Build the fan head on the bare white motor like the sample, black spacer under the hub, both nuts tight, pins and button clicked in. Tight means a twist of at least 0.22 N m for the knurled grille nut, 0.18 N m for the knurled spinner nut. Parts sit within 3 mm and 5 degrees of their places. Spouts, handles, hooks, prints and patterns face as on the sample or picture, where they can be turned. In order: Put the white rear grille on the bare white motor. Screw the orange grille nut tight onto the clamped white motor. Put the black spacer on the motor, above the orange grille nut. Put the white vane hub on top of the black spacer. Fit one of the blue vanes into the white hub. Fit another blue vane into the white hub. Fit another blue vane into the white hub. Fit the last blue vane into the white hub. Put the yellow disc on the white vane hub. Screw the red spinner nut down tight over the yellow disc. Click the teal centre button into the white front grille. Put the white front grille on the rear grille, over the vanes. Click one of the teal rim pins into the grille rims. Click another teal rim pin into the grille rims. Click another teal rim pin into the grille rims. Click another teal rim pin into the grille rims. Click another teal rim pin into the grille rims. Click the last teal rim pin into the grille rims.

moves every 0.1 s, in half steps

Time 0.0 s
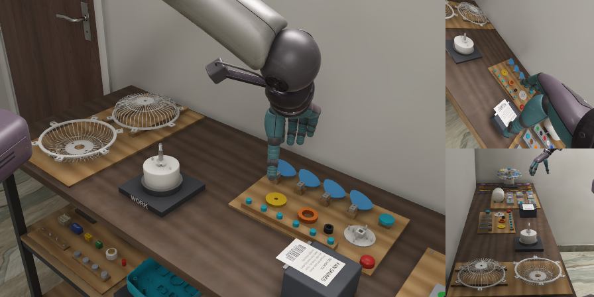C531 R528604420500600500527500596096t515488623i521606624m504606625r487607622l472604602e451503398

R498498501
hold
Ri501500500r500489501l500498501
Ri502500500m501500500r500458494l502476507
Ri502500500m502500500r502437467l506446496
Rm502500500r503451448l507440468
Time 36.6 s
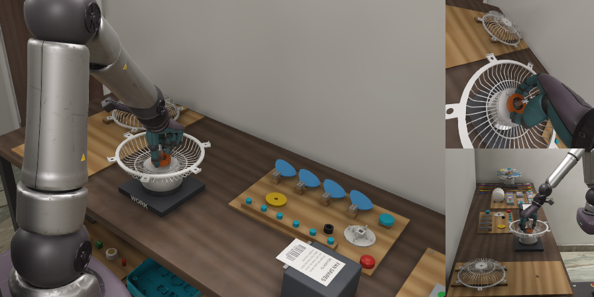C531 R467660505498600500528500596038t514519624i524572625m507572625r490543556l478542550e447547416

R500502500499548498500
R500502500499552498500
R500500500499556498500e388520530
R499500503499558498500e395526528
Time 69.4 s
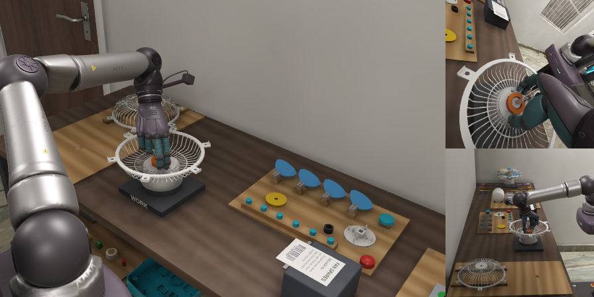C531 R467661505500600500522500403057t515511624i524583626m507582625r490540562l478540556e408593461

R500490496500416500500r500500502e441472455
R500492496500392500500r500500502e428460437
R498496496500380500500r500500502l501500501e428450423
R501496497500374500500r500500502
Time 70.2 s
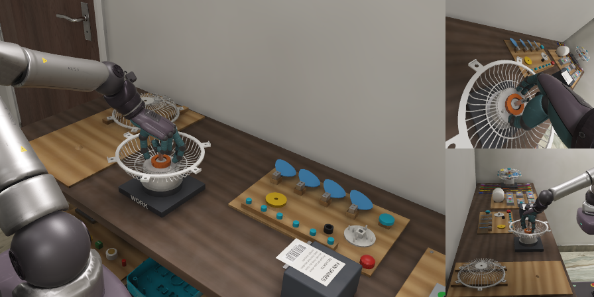C531 R467660505500600500600500503056t515511624i524583626m507582625r490540566l478539559e394573437

R498500496500370500500
R499500498500372500500
R499500498502390499500
R499498498504408500500
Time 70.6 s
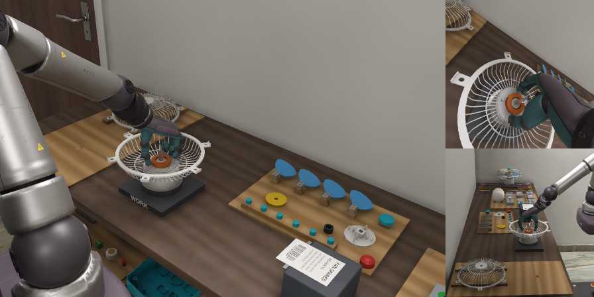C531 R467660505500600499575501566056t515511624i524583626m507582625r490540566l478539559e410556425

R499496498503422501500e625448461
R501496497503430501500
R501494497502438499500
R501494497502446499500e607480471
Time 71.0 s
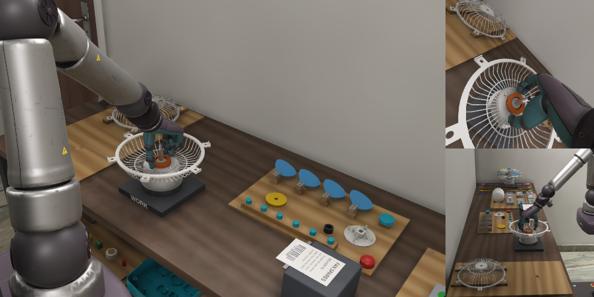C531 R467661505500600499547501588056t515511624i524583626m507582625r490540566l478539559e431549420

R501494497502450499500e598488475
R501496497501450502500e595496477
R501498497501448502500
R501502497501444502500e600508482
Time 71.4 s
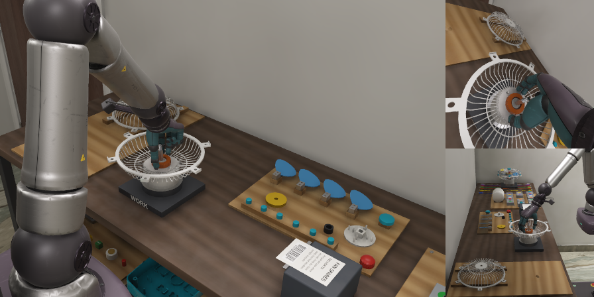C531 R467660505500600499516501599056t515511624i524583626m507582625r490540566l478539559e447547416

R500504500503440501500
R500506500503452501500
R502506499503470501500
hold
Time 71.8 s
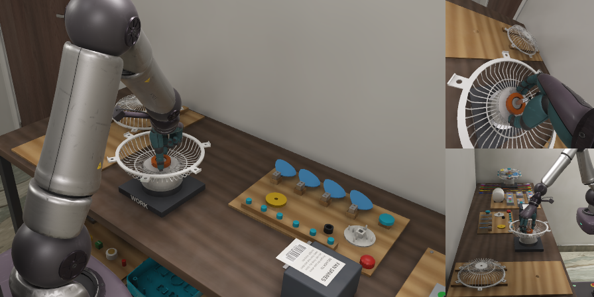C531 R467662505500600500492500600056t515511624i524583626m507582625r490540566l478539559e461549414

R498502496
hold
hold
hold
Rt500505500i500496500m500495500
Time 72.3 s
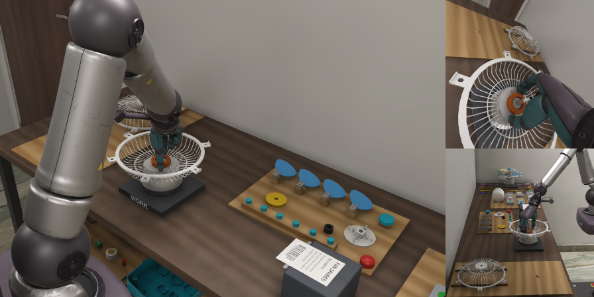C531 R467662505500600500490500600056t515511624i524583626m507582625r490540566l478539559e462550414

hold
Rt500505500i500496500m500495500
Rt500504500i500495500m500495500
Rt500504500i500495500m500495500
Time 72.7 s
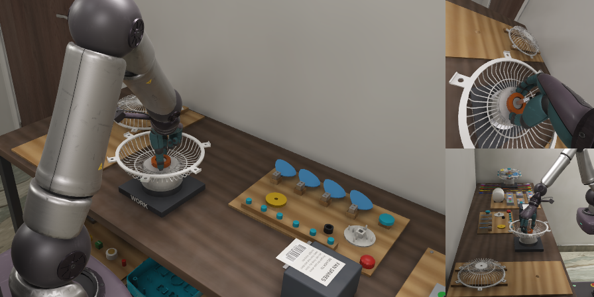C531 R467662505500600500490500600045t515517624i524577626m507575625r490540566l478539559e462550414

Rt500499500i500494500m500495500
Ri500494500m500501500
Ri500494500m500501500
Rt500503499i500497499m500498499
Rt501512498i499494498m499493498r500500498l501500498
Rt501520496i499490497m499490497r500500497
Rt502522496i499488497m500489497r500500497l501501497
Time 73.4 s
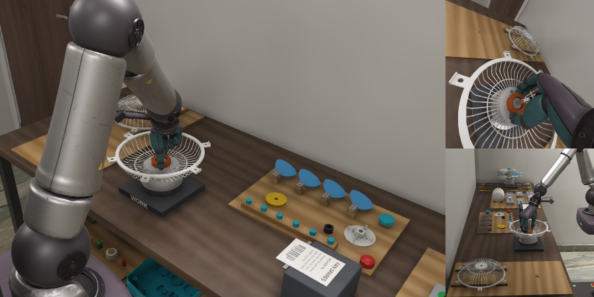C531 R467662505500600500490500600040t515517624i524572625m506574625r490540565l479539558e462550414

R501498497500508500500r500500497
R501500497500528500500i499488497r500500497l501500498
R501500497499548498500r500500497l500500498
R501500497499556498500r500500497l500500498
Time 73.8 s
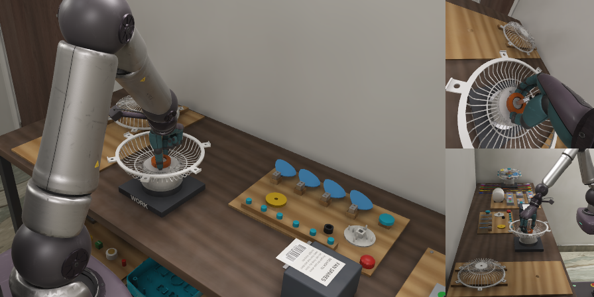C531 R467662505500600500503500600039t514518624i525571625m507573625r490540561l479540555e457549416

R501500497500554500500e401494523
R501500497500550500500r500501497l500501498
R500500496500550500500e401504523
R500500496500548500500
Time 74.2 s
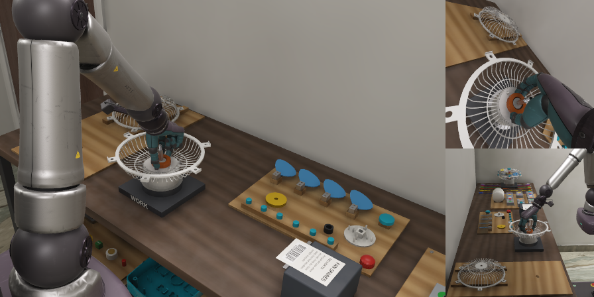C531 R467662505499600500532501595039t514518624i525571625m507573625r490541558l478541553e440548419

R500500496499552498500t504521496r500501499l500501498
R500500496499558498500e375528530
R500500496499566498500
R503500496499570498500t507521496i497489498m499489497r499501499e372550532
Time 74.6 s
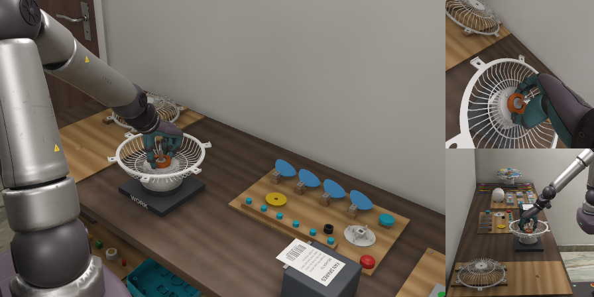C531 R467662505499600500560501580039t512519624i525571625m507574625r490542557l478542551e421552423

R503500496499586498500
R503500496499604498500t509521496r500501499
R502498495499610498500
R500498496501600497500t513522496
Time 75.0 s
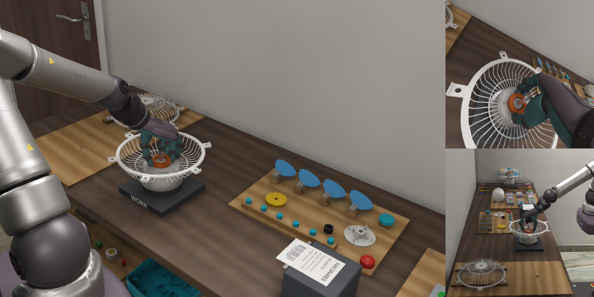C531 R467662506499600500592501540037t513520624i525570625m507574625r490543556l478542551e399565430

R502498492499570498500t508520496m499488497
R501500490499540498500
hold
hold
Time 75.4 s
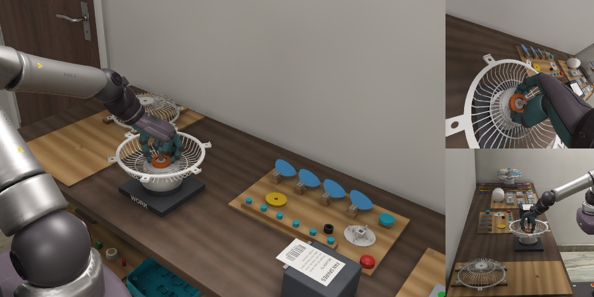C531 R467662506500600501599499512036t514521624i525570625m507575626r490543556l478542551e391573434

Rt508518496m498486496
hold
R501500490t505511498i498494499m499491498
R502500495498502501500t501502500i500499500m500498500
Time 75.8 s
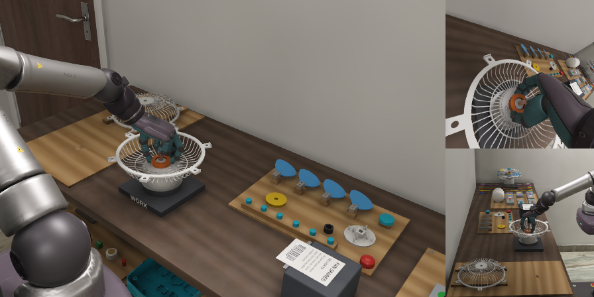C531 R467662506500600501599499511037t514521624i525570625m507575626r490543556l478542551e391573434

R501500497500500500500t500498500i500502500m501502500
R502500499t500496500i500504500m500504500
Rt500493500i499510500m500507500r500499502l500499501
Rt501492500i499512500m499507500r500497503
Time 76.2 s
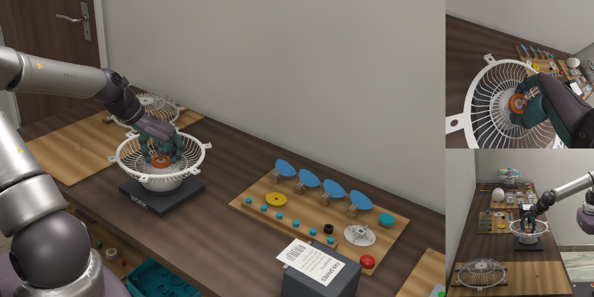C531 R467662506501600501599499512046t514516624i525575626m507579626r490542556l478541551e391573435

Rt501495500i499508499r500498505l500499504
Ri499502500m499502499
Rm500501499r500500503l501499506
Rr500500502l501500503
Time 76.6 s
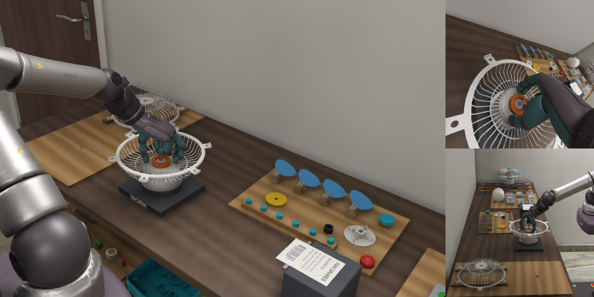C531 R467662506501600501599499511057t515511624i524583625m506584625r490540561l478540555e391573435

R499496498500492500500m500499500r500500502l500500503
R500492496500468500500r500500502l500500502
R502490495500440500500r500500502l500499502
R502492492500412500500r500500502
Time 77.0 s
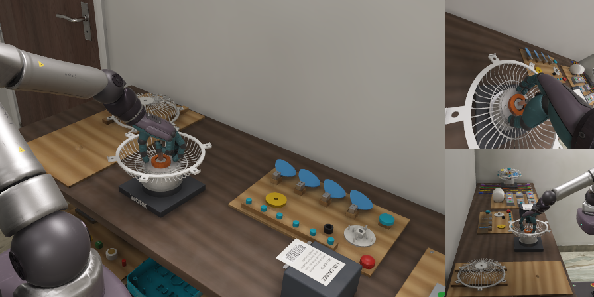C531 R467661506500600501597500526056t515511624i524582626m506583625r490540564l478539559e394569432

R503494494500398500500r500500502
R502496495500402500500
R500496496500412500500
R498496496500422500500e643444460
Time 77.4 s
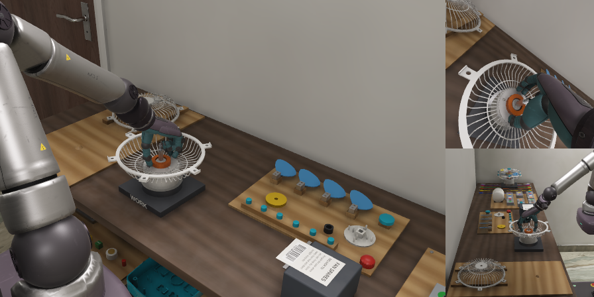C531 R467661506500600500573500569056t515511624i524582626m506583625r490540566l478539559e415554424

R501496497503432501500
R503496496503442501500e618472469
R503494496503448501500
R500496496502450499500
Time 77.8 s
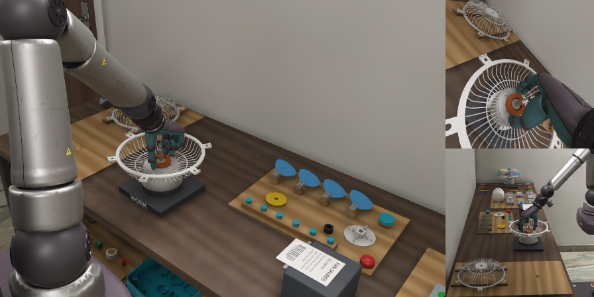C531 R467661505499600500542500591056t515511624i524582626m506583625r490540566l478539559e436548419

R500496496500450500500e598494475
R500500496500446500500
R501502497500442500500e598508483
R501504497503448501500
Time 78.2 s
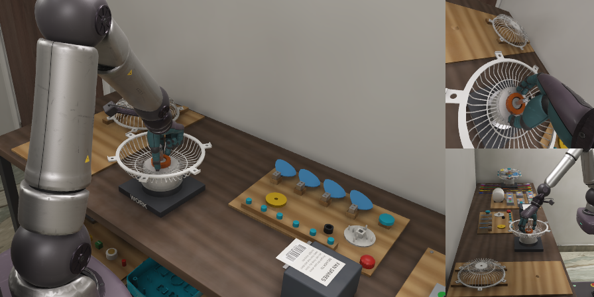C531 R467661505500600499513501599056t515511624i524582626m506583625r490540566l478539559e453548416

R501502497503466501500
hold
hold
hold
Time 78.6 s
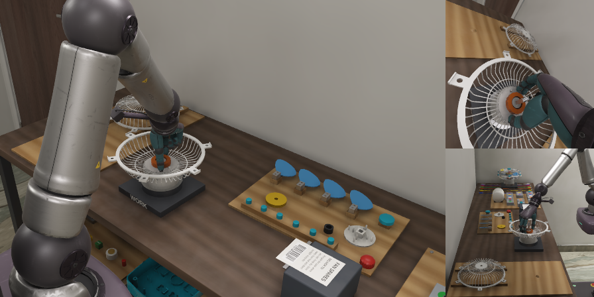C531 R467662505500600500494500600056t515511624i524582626m506583625r490540566l478539559e460549415

hold
Rt500505500i500496500m500496500
Rm500495500
R501498497t500505500i500495500m500495500
Rt500504500i500495500m500495500
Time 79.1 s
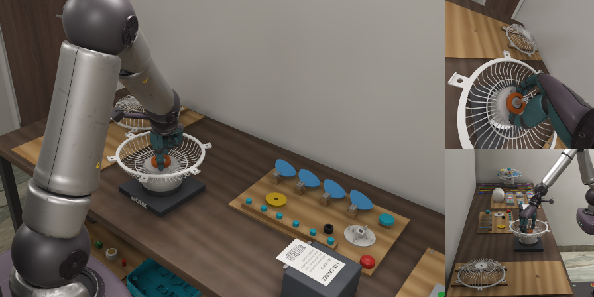C531 R467662505500600500494500600048t515516624i523578626m506578625r490540566l478539559e460549415

Rt500504500i500494500m500495500
Rt500504500i500494500m500495500
Rt500499500i500498500m501500500
Rt500508499i500496499m500497499r500500499l501500499
Rt501516497i499492498m500493498r500500497l501500497
Rt502522495i499489497m499490497
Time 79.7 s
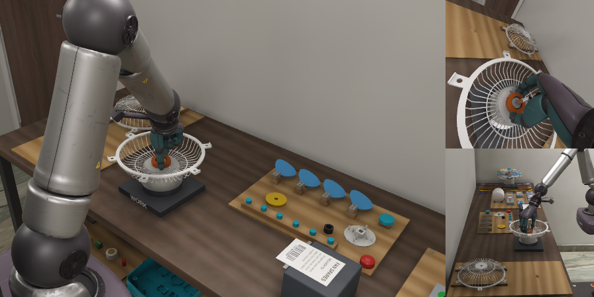C531 R467662505500600500494500600040t515519624i524574626m506574625r490540565l479539558e460549415

R501498497500502500500r500500497l501500497
R501498497500518500500t502522495i499488497m500489497r500500497
R501498497500536500500r500500497l500500498
R499498498500550500500t502521495r500500497l500500498e417490519
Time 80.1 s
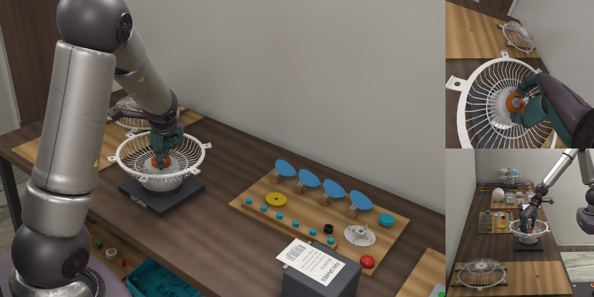C531 R467662505500600500502500600038t513520624i524573625m507574625r491540561l479539555e456549416

R499498498500552500500
R501498497500552500500t507521495i498489498r500501497l500501498
R501498497500550500500e394504524
R501498497500550500500t512521495
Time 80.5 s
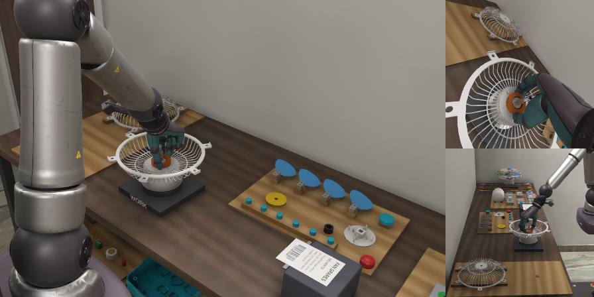C531 R467662505499600500531501595036t507521623i525572625m507572625r491541558l479540552e441548419

R501498497500552500500t514521496r499501499l500501499e388518525
R501500497499560498500t517521496i497489498m499491497e375528530
R499500498499570498500
R499498498499576498500t521521496i496489498r500502499l500501499
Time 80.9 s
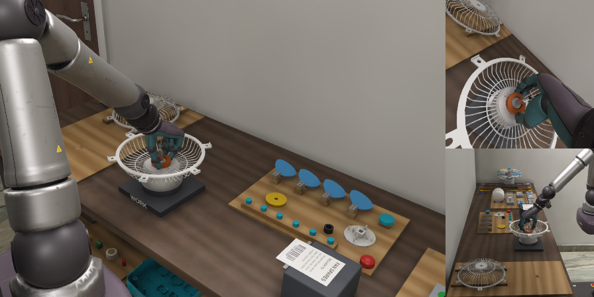C531 R467662505499600500558501581034t503522623i527571625m507572625r490541557l478541552e423551423

R501498497499590498500e342578544
R497498499499608498500
R489498506499612498500i497487497m499497500
R487498509501604497500t512520495i498486497m500494499
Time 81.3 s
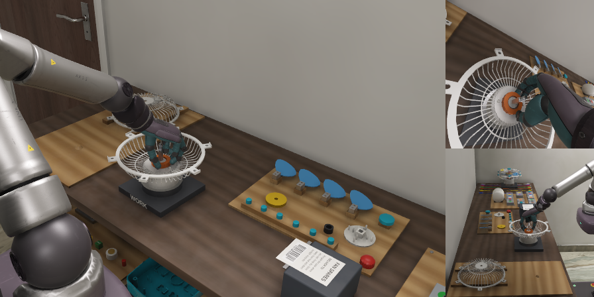C531 R469662503500600500589501546027t503526623i524571625m506565622r490543556l478542551e398565430

R485498515502576499500
Rt515516497i499487498m500493499
hold
Rt520514498i498486497m499492498
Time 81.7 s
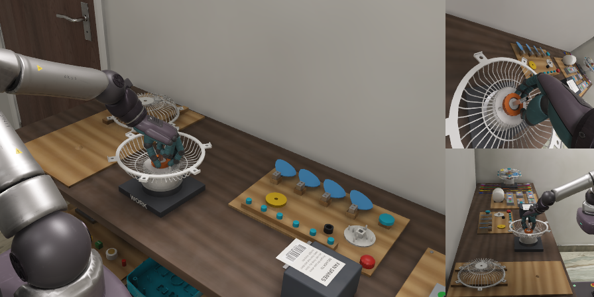C531 R469662503501600500600499508016t496534620i524567625m507564624r490543556l478542551e390574435

Ri498485496m500491497
hold
R491500509t516509499i498485496
R496500505t514500502i499493498m499499499r500499502l500499501
R499500498t511484504i499506499m500511500r500498506l501498505
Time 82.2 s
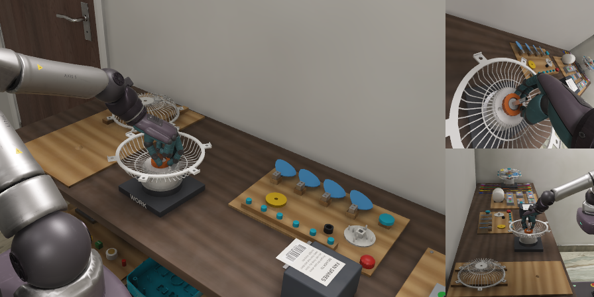C531 R469661503501600500600499506012t499539619i524568626m506564625r490543556l478542551e390574435

R501500497500498500500t509475505i500514500m500518501r500499506l501497506
Rt511472504i500515499m500519501r500499504l501499506
R498506501500500500500t515472504i500509500m500509501r500500502
Rt518479501m500503500r500500502l500500502
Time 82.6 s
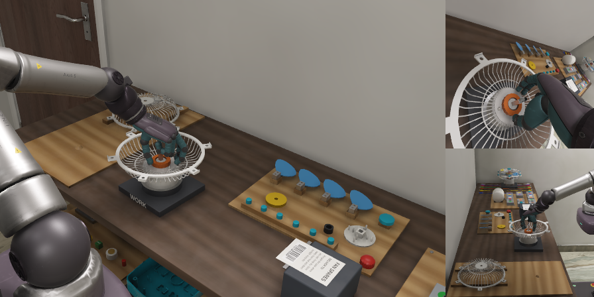C531 R468661504501600500600499507055t510512624i524582625m506583625r490541563l479539558e390574435

Rt510493501r500500502l500500502
R502500495t501503501r500500502l500500501
Rt496507501
Rt496506500r500499501
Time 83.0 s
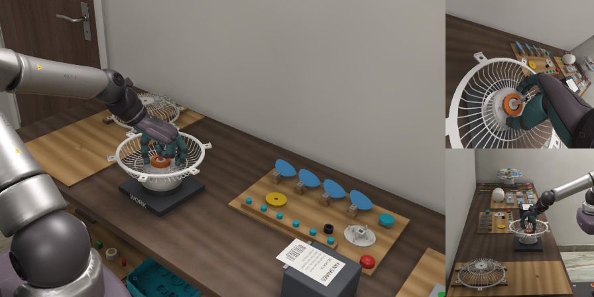C531 R469662503501600500600499506060t517508625i524583626m506583625r490541565l479539560e390574435

R501500497r500499501
hold
hold
R502496495i500499500m500499500
R502482495t500511500i500489500m500489500
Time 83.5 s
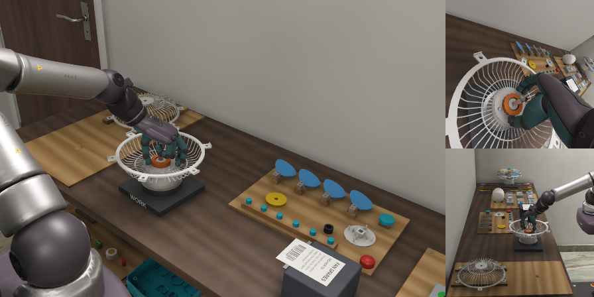C531 R469662503501600500600499506057t515511625i524583626m506583625r490540566l479539560e390574435

R501462497t500501500i500496500m500495500
R504436498500502500500t500505499i500500499m500500499r500500499l500500499
R511418494500506500500t500513498i499498499m500498499r500500497l500500497
R540418482500516500500t500513498i499494499m500495499
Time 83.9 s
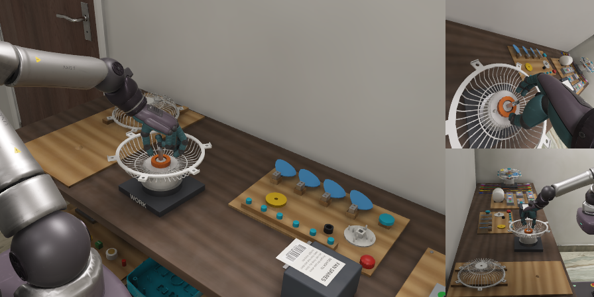C531 R469655503501600500600499506048t515515624i524578625m506578625r490540565l478539559e392571432

R574428468500526500500t500502500i500496500m500496500r500500502l500500501
R607450457500534500500i501500501m500499501r500500503
R624472452500538500500t500505500i500498500m500498500r500500501l501500501
R631492448500542500500t500501500i500498500m500498500r500500501l501500501
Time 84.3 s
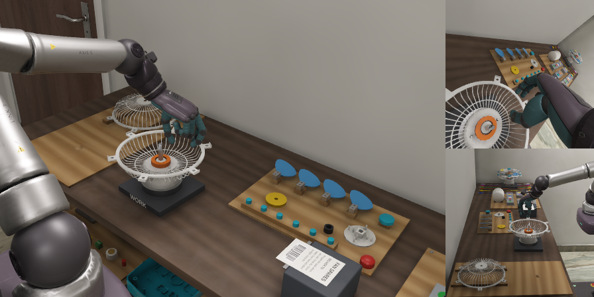C531 R484644498501600500599499489036t515522624i524573625m506573625r490540566l479539559e398569435

R633504447500544500500t500506499i500496499m500496499r500500499l501500500
R630512446500546500500t500497500i500501500m500501500r500500501l500500501
R630518446500548500500t500506500i500498500m500497500r500500499l500500499
R629524447502548499500t500497501i500501501m500501501r500500501l500500501
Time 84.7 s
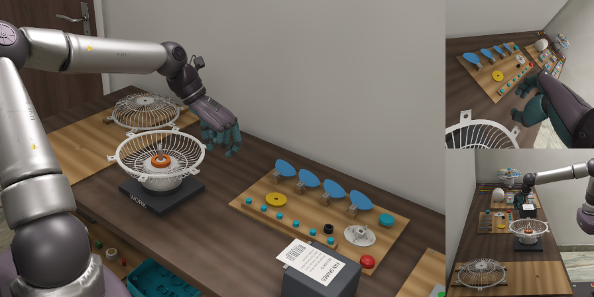C531 R506645490500600499593499463031t515525623i524571625m506571625r490540566l479539559e409572447

R627526448502548499500
R625530449500548500500l500500501
R624534448500548500500
R624538448500548500500
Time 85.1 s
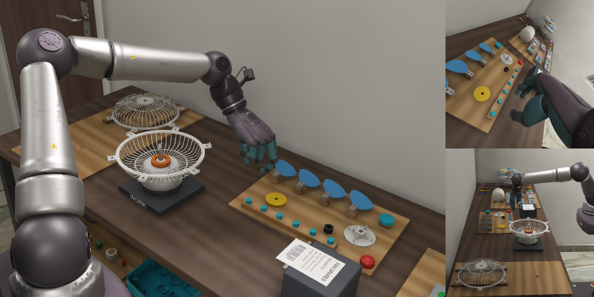C531 R527650482500600499579499439034t515523624i524572626m506572625r490540567l479539560e426580459

R624542448500548500500
R625546449502548499500
R623550450502546499500
R617556451502542499500
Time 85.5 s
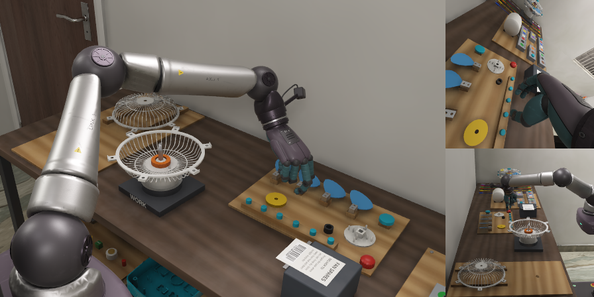C531 R546657475500600499562500421034t515523624i524572626m506572625r490540567l479539560e447590466

R609560453500538500500
R592562460500532500500e615574498
R576560467500528500500e596568493
R549554477502520499500e568554495
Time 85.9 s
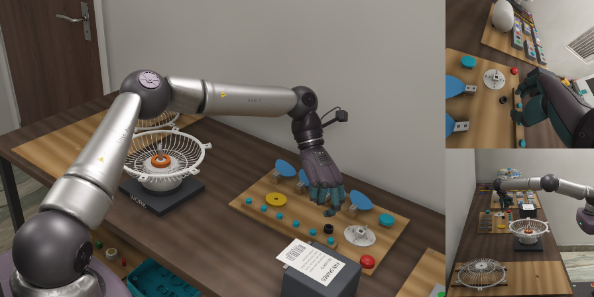C531 R564667469500600499543499410034t515523624i524572626m506572625r490540567l479539560e467602466

R531544485502514499500e545540495
R514528492
hold
hold
